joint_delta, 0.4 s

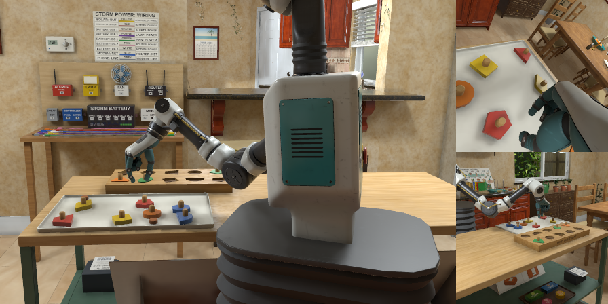R joints 46 28 85 54 -99 -39, 582 -340 87, 1 0 -100, 68 73 0, 16, tips 15 25 124, 15 68 125, 6 44 74, -10 40 66, -22 39 59. Torso joints 283. Base. Camera -95 854 461, 30 -93 -21, -95 -31 2

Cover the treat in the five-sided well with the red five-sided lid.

R475498507567454396499t500500500i500500500m500500500r500500500l500500499 B500500500
